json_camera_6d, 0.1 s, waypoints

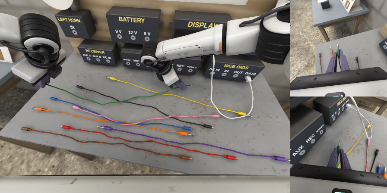R 179 -52 575, 62 34 70, 21 79 -57, 13. L -377 -54 442, -61 29 74, 31 -76 56, 13. Base. Head 0 54. Camera 480, 0 -59 -81
{"right": {"position": [0.179, -0.052, 0.575], "rotation": [0.754, -0.506, -0.420, 0.212, 0.792, -0.573], "gripper": 0.013}, "left": {"position": [-0.377, -0.054, 0.442], "rotation": [-0.727, -0.574, -0.376, 0.312, -0.764, 0.565], "gripper": 0.013}, "base": [0.000, 0.000, 0.000], "head": [-0.001, 0.936]}

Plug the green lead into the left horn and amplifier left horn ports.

{"right": {"position": [0.147, -0.073, 0.544], "rotation": [0.750, -0.549, -0.369, 0.316, 0.787, -0.530], "gripper": 0.000}, "left": {"position": [-0.375, -0.071, 0.446], "rotation": [-0.662, -0.673, -0.328, 0.436, -0.703, 0.562], "gripper": 0.000}, "base": [0.000, 0.000, 0.001], "head": [0.007, 0.932]}
